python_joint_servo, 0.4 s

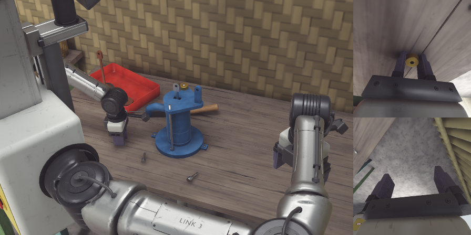R joints 104 71 -93 109 98 -98 39, 461 -401 357, 0 0 -100, 0 -100 0, 94. L joints 65 61 -103 110 64 -63 12, 403 325 15, 0 0 -100, -71 -70 0, 29. Torso joints 307. Base. Camera -169 -809 1083, 47 63 -62, 79 -62 -4
right.servo_j([1.816, 1.231, -1.627, 1.897, 1.704, -1.711, 0.673])
right.gripper.move(0.094)
left.servo_j([1.137, 1.063, -1.804, 1.922, 1.119, -1.091, 0.207])
left.gripper.move(0.029)
torso.move(0.307)
base.move(0.000, 0.000, 0.000)

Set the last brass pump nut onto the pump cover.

left.servo_j([1.179, 1.106, -1.748, 1.998, 1.166, -1.178, 0.377])
left.gripper.move(0.019)
